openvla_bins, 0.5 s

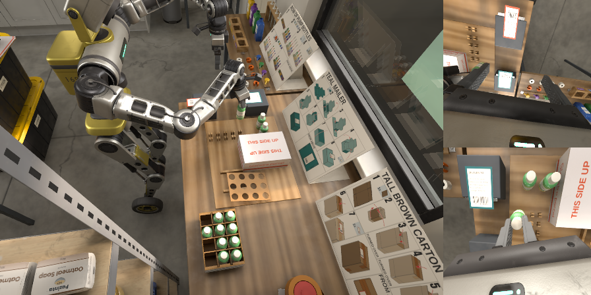R 90 -196 1070, 21 45 87, 39 78 -49, 21. L -22 -388 1037, -4 55 84, -8 -83 55, 110. Base. Camera 948, 4 -55 -84

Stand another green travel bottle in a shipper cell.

105 184 68 128 128 128 34 128 128 128 128 128 128 255 128 128 128
